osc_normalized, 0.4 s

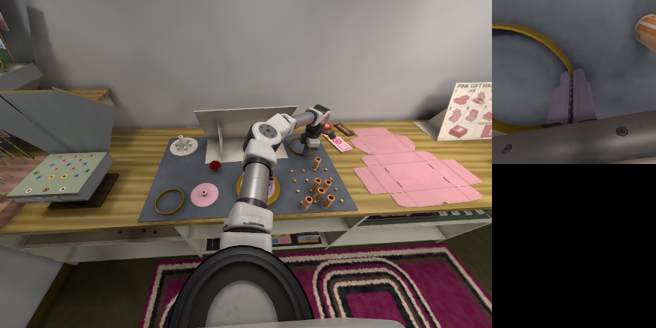R 829 -335 30, 0 0 -100, -100 8 0, 2. Base. Head -3 48. Camera 249 -4 615, 67 -3 -74, -5 -100 0

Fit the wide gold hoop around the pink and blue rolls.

[-0.044, 0.030, 0.312, 0.000, 0.003, 0.013, 1.00, 0.000, 0.000, 0.000, 0.000, 0.000]
